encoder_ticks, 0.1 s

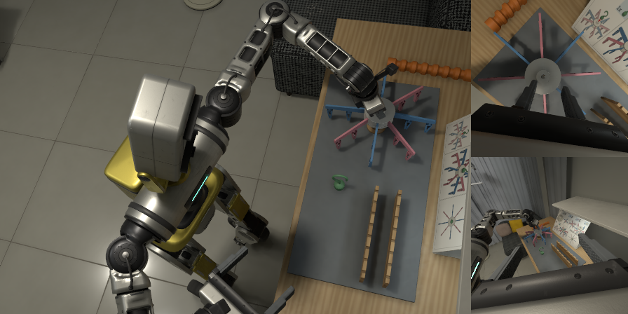R joints 71 49 -18 115 -64 74 -12, 374 -117 513, 23 93 -29, 97 -21 10, 110. L joints 80 96 -83 114 -109 78 66, 370 501 169, 24 24 -94, 71 -70 0, 48. Torso joints 464. Base. Camera 543 -226 1443, -33 28 -90, 85 50 -16
2853,2603,1844,3353,1315,2891,1912,110,2955,3139,1104,3343,813,2933,2796,48,464,0,0,2048

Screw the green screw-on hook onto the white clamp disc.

2853,2603,1844,3353,1315,2891,1912,110,2955,3085,1130,3389,856,3018,2919,48,464,0,0,2048
